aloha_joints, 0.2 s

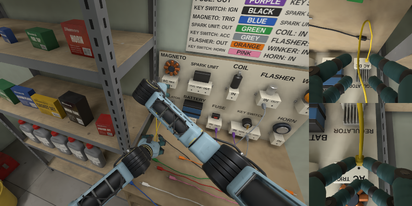R joints 55 -8 -45 64 -19 -80 -29, 695 -31 1102, 81 -27 -52, 31 95 -1, 6, tips 19 -12 130, 19 10 130, -19 6 130, -19 -4 131. L joints 15 15 -48 106 -7 -60 -53, 522 -1 938, 74 -26 -62, 33 94 0, 23, tips 18 20 131, 19 -20 131, -19 -20 131, -19 20 131. Torso joints 792. Base. Head 0 41. Camera 138 1 1500, 75 0 -66, 0 -100 0
[0.270, 0.258, -0.838, 1.844, -0.128, -1.056, -0.928, 0.21, 0.018, 0.020, 0.131, 0.019, -0.020, 0.131, -0.019, -0.020, 0.131, -0.019, 0.020, 0.131, 0.958, -0.142, -0.788, 1.119, -0.326, -1.399, -0.514, 0.05, 0.019, -0.012, 0.130, 0.019, 0.010, 0.130, -0.019, 0.006, 0.130, -0.019, -0.004, 0.131, 0.792, 0.000, 0.000, 0.000, 0.001, 0.714]

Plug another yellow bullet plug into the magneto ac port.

[0.270, 0.258, -0.838, 1.844, -0.127, -1.055, -0.928, 0.21, 0.018, 0.020, 0.131, 0.019, -0.020, 0.131, -0.019, -0.020, 0.131, -0.019, 0.020, 0.131, 0.955, -0.108, -0.823, 1.108, -0.367, -1.306, -0.498, 0.00, 0.019, 0.003, 0.123, 0.019, -0.016, 0.114, -0.019, -0.020, 0.114, -0.019, 0.022, 0.114, 0.792, 0.000, 0.000, 0.000, 0.003, 0.713]
